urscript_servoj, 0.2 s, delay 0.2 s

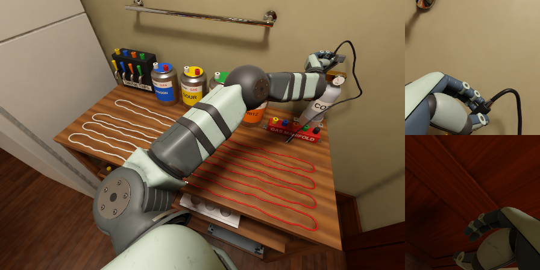R joints 170 32 10 99 76 -18 7, 430 -469 288, -1 0 -100, 34 -94 0, 26, tips 13 20 104, 20 58 105, 5 59 105, -8 34 56. L joints 114 7 29 51 29 38 77, 815 241 306, 97 -26 5, -26 -97 -2, 10, tips 11 -25 105, 20 -47 105, 6 -48 106, -9 -36 47. Torso joints 593. Base. Head 52 50. Camera 102 59 582, 40 50 -77, 78 -62 0
servoj([2.9688, 0.5553, 0.1788, 1.7310, 1.3294, -0.3150, 0.1145]) # right
rq_move(174) # right
set_thumb([0.013, 0.020, 0.104]) # right
set_index([0.020, 0.058, 0.105]) # right
set_middle([0.005, 0.059, 0.105]) # right
set_ring([-0.008, 0.034, 0.056]) # right
servoj([1.9838, 0.1225, 0.5003, 0.8926, 0.5129, 0.6555, 1.3360]) # left
rq_move(223) # left
set_thumb([0.011, -0.025, 0.105]) # left
set_index([0.020, -0.047, 0.105]) # left
set_middle([0.006, -0.048, 0.106]) # left
set_ring([-0.009, -0.036, 0.047]) # left
set_torso([0.593])
set_base([0.000, 0.000, 0.0000])
set_head([0.8999, 0.8725])

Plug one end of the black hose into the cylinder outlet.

servoj([2.9667, 0.5540, 0.1792, 1.7287, 1.3292, -0.3160, 0.1139]) # right
rq_move(173) # right
set_middle([0.005, 0.059, 0.106]) # right
set_ring([-0.008, 0.034, 0.055]) # right
servoj([1.9815, 0.1330, 0.5338, 0.8821, 0.5270, 0.6100, 1.3464]) # left
rq_move(255) # left
set_thumb([0.014, -0.051, 0.095]) # left
set_index([0.017, -0.035, 0.100]) # left
set_middle([0.004, -0.037, 0.099]) # left
set_ring([-0.009, -0.036, 0.046]) # left
set_base([0.000, 0.000, 0.0002])
